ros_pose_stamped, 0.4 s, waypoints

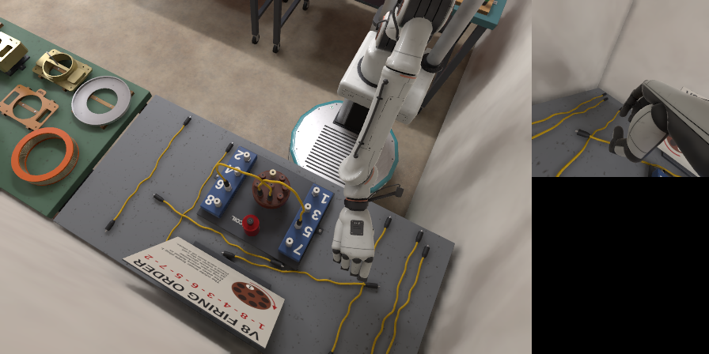R 751 213 137, 30 31 -90, 88 26 39, 13, tips 24 43 154, 25 91 156, 9 62 105, -14 57 94, -30 56 84. Base. Camera 977 26 1129, -32 -18 -93, -48 88 -1
pose: {position: {x: 0.7508, y: 0.2126, z: 0.1367}, orientation: {x: 0.566, y: 0.794, z: 0.220, w: 0.034}}
gripper: {position: 0.0128}
thumb: {thumb_x: 0.0244, thumb_y: 0.0425, thumb_z: 0.1544}
index: {index_x: 0.0247, index_y: 0.0913, index_z: 0.1564}
middle: {middle_x: 0.0089, middle_y: 0.0619, middle_z: 0.1055}
ring: {ring_x: -0.0139, ring_y: 0.0571, ring_z: 0.0936}
little: {little_x: -0.0300, little_y: 0.0556, little_z: 0.0845}
base: {forward: 0.0000, left: 0.0000, turn_left: 0.000}

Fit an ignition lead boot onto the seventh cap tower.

pose: {position: {x: 0.7623, y: 0.2470, z: 0.1173}, orientation: {x: 0.569, y: 0.793, z: 0.191, w: -0.103}}
gripper: {position: 0.0130}
thumb: {thumb_x: 0.0243, thumb_y: 0.0432, thumb_z: 0.1543}
index: {index_x: 0.0246, index_y: 0.0913, index_z: 0.1563}
middle: {middle_x: 0.0088, middle_y: 0.0621, middle_z: 0.1059}
little: {little_x: -0.0305, little_y: 0.0554, little_z: 0.0847}
base: {forward: -0.0001, left: 0.0000, turn_left: 0.000}
